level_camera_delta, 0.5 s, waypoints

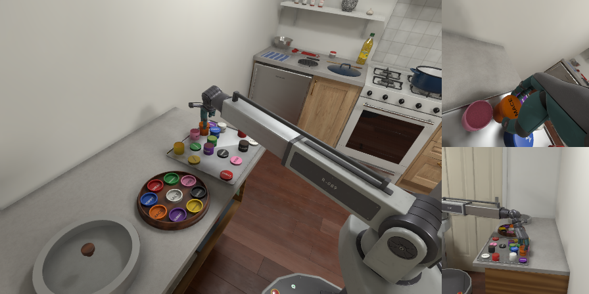R -27 638 1043, 0 100 0, -13 0 99, 47, tips 16 15 122, 24 77 123, 6 77 123, -8 28 64, -17 31 57. Camera 1565, 5 60 80, 100 -9 0

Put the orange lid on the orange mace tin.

R500513500500500500485t500525494i499487498m501487496r500500500l500500501
